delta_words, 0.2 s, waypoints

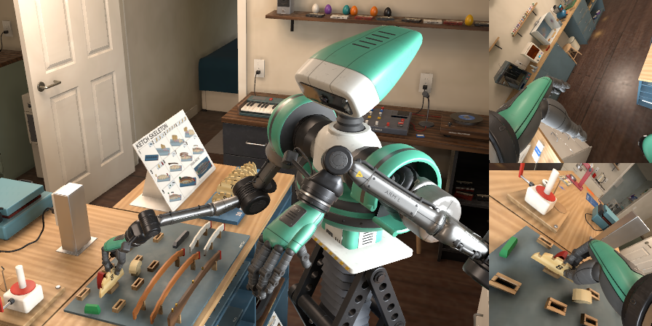R -401 1008 1424, -11 99 4, -94 -12 33, 1, tips 15 39 125, 24 56 126, 6 55 126, -10 40 63, -21 39 57. L 59 588 819, 1 100 0, 82 -1 57, 96, tips 15 12 123, 21 -106 124, 4 -106 125, -12 -107 122, -28 -104 102. Base. Camera 1074, 0 42 91, 100 1 0

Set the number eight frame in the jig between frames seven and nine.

R up 14 tipaway 0 close 1t502514495i499494498m499493497r500500497l501500499 L right 0 cw 1 B500500500
